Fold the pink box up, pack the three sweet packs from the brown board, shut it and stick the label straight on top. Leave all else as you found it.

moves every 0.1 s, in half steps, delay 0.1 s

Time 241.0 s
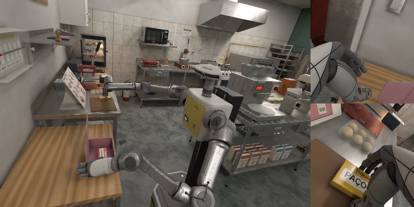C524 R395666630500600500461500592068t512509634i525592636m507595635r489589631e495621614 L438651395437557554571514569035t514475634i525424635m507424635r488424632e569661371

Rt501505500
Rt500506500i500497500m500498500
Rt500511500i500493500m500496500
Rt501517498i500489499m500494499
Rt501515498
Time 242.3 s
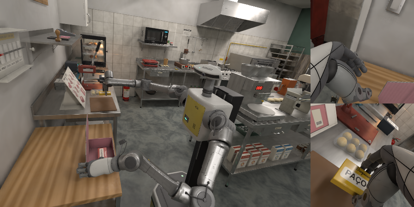C524 R395654630500600500461500592053t513518634i525588635m507588635r489588631e495616614 L438651395437557554571514569035t514475634i525424635m507424635r488424632e569661371

Rt501516497
R505496490t501516497
R515494453500490500500t501516497e511498510
R527494412500482500500t501516497
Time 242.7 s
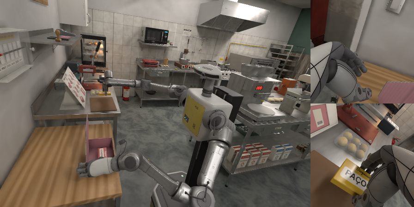C524 R395655628500600500461500592053t513518634i525588635m507588635r489588631e495616614 L438651395438557554571514569035t514475634i525424635m507424635r488424632e569661371

R535494393500478500500t501516497i499490499
R534494389499476498500t501516497
R531494388499474498500t501516497
R531496388499476498500t501516498e496506493
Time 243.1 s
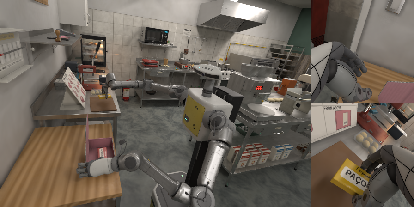C524 R402654606500600501446499584053t513518634i525588635m507588635r489588631e498617618 L438651395437557554571514569035t514475634i525424635m507424635r488424632e569661371

R531496388497476499500t501516498e491504489
R533494387497476499500t501516498
R533494387499476498500t501517497
R533494387499476498500t501517497
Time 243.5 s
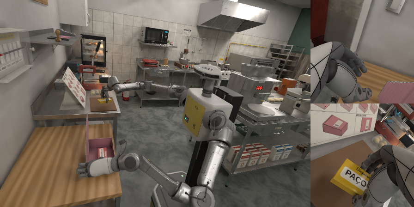C524 R408654582499600501432499573053t513518634i525588635m507588635r489588631e498618617 L438651395437557554571514569035t514475634i525424635m507424635r488424632e569661371

R531496388499474498500t501517497
R531496388499474498500t501516497e475514464
R532494390499476498500t501516497e472510459
R532494390499476498500t501516497e471514454
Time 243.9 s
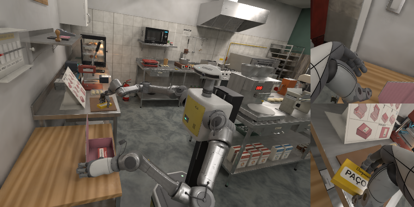C524 R414653559499600501420499559053t513518634i525588635m507588635r489588631e493622611 L438651395437557554571514569035t514475634i525424635m507424635r488424632e569661371

R532496390499476498500t501516497e470516448
R532496390499476498500t501516497e469516444
R532496390499476498500t501516497e469510444
R532496390499476498500t501516498m500496499e468496442
